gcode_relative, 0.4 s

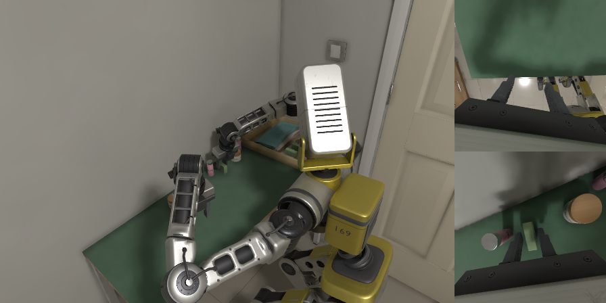R 540 -124 39, 33 -8 -94, -25 -97 -1, 32. L 307 288 183, 8 -3 -100, -33 -94 0, 61. Base. Camera -216 758 886, 52 -64 -56, -80 -60 -6

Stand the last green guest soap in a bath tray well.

T1 G91 G1 X1.0 Y0.0 Z-6.2
